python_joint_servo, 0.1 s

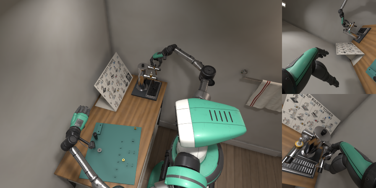R joints 67 104 -59 74 111 -58 -25, 395 -688 1033, 1 0 -100, 99 -13 1, 35, tips 17 25 124, 25 76 126, 7 73 126, -10 40 66, -22 39 59. L joints 89 30 -57 66 122 -60 -76, 643 30 1161, 42 -50 -76, 14 86 -49, 96, tips 15 12 123, 21 -106 124, 4 -106 125, -13 -107 122, -28 -104 102. Torso joints 249. Base. Camera 170 501 2084, 18 -62 -76, -95 -30 2
right.servo_j([1.163, 1.815, -1.032, 1.287, 1.941, -1.021, -0.429])
right.gripper.move(0.035)
right.move_thumb(0.017, 0.025, 0.124)
right.move_index(0.025, 0.076, 0.126)
right.move_middle(0.007, 0.073, 0.126)
right.move_ring(-0.010, 0.040, 0.066)
right.move_little(-0.022, 0.039, 0.059)
left.servo_j([1.549, 0.525, -0.997, 1.151, 2.122, -1.046, -1.320])
left.gripper.move(0.096)
left.move_thumb(0.015, 0.012, 0.123)
left.move_index(0.021, -0.106, 0.124)
left.move_middle(0.004, -0.106, 0.125)
left.move_ring(-0.013, -0.107, 0.122)
left.move_little(-0.028, -0.104, 0.102)
torso.move(0.249)
base.move(0.000, 0.000, 0.000)

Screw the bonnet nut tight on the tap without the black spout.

right.servo_j([1.160, 1.734, -0.977, 1.182, 1.889, -1.068, -0.450])
right.gripper.move(0.032)
right.move_thumb(0.015, 0.023, 0.124)
right.move_index(0.023, 0.070, 0.125)
right.move_middle(0.006, 0.069, 0.124)
right.move_ring(-0.010, 0.041, 0.066)
base.move(0.000, 0.000, -0.002)
